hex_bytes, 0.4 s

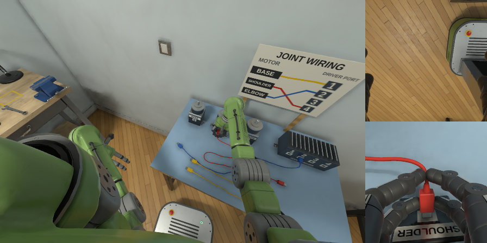R 217 721 439, -9 100 1, -91 -9 41, 0, tips 18 -7 147, 18 7 147, -18 14 146, -18 -13 146. L -356 692 254, 0 100 0, 96 0 -26, 126, tips 18 74 147, 18 -74 147, -18 -74 147, -18 74 147. Base. Camera 777, 0 81 59, 100 0 0

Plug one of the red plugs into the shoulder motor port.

7B37FF7FB800800800FFF800800800800800800800800800800800800800800800800800800000800800800800800800800800800800800800800800800
